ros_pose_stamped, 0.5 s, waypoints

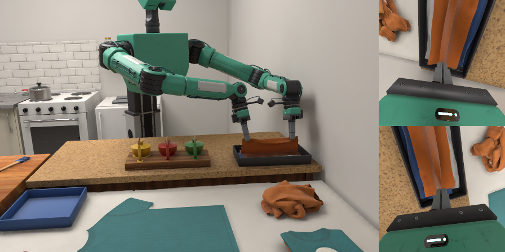R 642 104 93, 32 0 -95, 78 -57 27, 2. L 754 263 95, 21 -16 -97, -78 57 -26, 2. Base. Camera 1610 -885 503, -79 56 -25, 58 81 -3
right_pose: {position: {x: 0.6423, y: 0.1042, z: 0.0932}, orientation: {x: 0.874, y: 0.456, z: 0.146, w: 0.076}}
right_gripper: {position: 0.0018}
left_pose: {position: {x: 0.7542, y: 0.2629, z: 0.0946}, orientation: {x: -0.446, y: 0.885, z: -0.117, w: 0.057}}
left_gripper: {position: 0.0018}
base: {forward: 0.0000, left: 0.0000, turn_left: 0.000}

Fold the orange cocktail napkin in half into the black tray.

right_pose: {position: {x: 0.6085, y: 0.1298, z: 0.1158}, orientation: {x: 0.880, y: 0.453, z: 0.135, w: 0.053}}
right_gripper: {position: 0.0000}
left_pose: {position: {x: 0.7202, y: 0.2881, z: 0.1171}, orientation: {x: -0.445, y: 0.889, z: -0.094, w: 0.046}}
left_gripper: {position: 0.0000}
